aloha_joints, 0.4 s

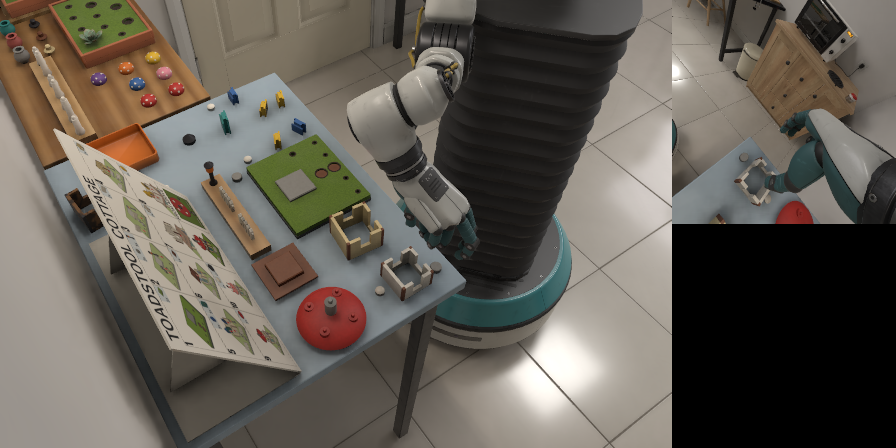R joints 38 -5 85 31 -104 -55, 551 -98 934, 0 0 -100, 34 94 0, 73, tips 15 2 125, 24 89 125, 6 92 125, -10 40 67, -21 39 60. Torso joints 382. Base. Camera 1106 -76 1684, -57 -19 -80, -29 96 -2
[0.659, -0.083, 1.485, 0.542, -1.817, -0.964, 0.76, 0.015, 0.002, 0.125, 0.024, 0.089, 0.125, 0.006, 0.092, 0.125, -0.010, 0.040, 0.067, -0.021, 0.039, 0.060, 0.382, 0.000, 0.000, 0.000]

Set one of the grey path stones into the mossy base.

[0.512, -0.102, 1.463, 0.512, -1.673, -1.058, 0.39, 0.015, 0.020, 0.124, 0.024, 0.072, 0.125, 0.006, 0.072, 0.125, -0.010, 0.040, 0.066, -0.022, 0.039, 0.060, 0.382, 0.000, 0.000, 0.000]
